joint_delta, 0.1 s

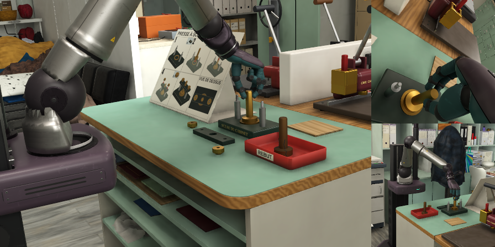R joints 12 39 48 96 -77 43 79, 605 177 110, 3 -2 -100, 100 -6 3, 13, tips 14 32 124, 23 60 125, 5 60 125, -10 43 56, -22 42 51. Torso joints 621. Camera -53 -908 382, 38 89 -27, 91 -41 -7

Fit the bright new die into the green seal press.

R500500500501500500501506t500496500i500504500m500504500r500500500l501499501
